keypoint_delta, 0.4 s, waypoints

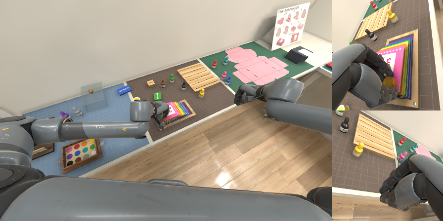R 353 485 377, -1 100 1, -2 -1 100, 0, tips 16 41 123, 24 52 125, 6 50 124, -13 41 61. L -20 558 335, 1 100 2, -52 3 -85, 19, tips 18 -30 123, 25 -66 125, 6 -65 124, -13 -41 60. Base. Head 4 56. Camera 640, 0 83 56, 100 0 0

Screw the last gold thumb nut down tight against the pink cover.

R500500501t501504499i500498499m500500499r500500499 L498501504501501521507501469t501486496i499509498m500507497r500499497 B500500500
